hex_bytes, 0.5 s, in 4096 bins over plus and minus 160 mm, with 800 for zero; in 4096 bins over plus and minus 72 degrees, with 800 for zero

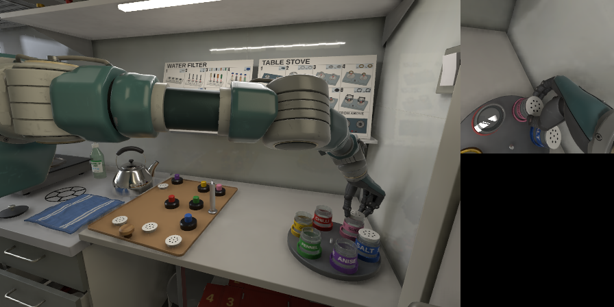R 380 347 603, -8 100 -2, 95 8 29, 42, tips 15 16 124, 24 73 126, 6 74 125, -10 42 58, -22 41 52. Base. Camera 1303, 0 27 96, 100 0 0

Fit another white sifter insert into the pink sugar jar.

8007E78137958037FEB61800800800800800800800800800800800800800800800800800800
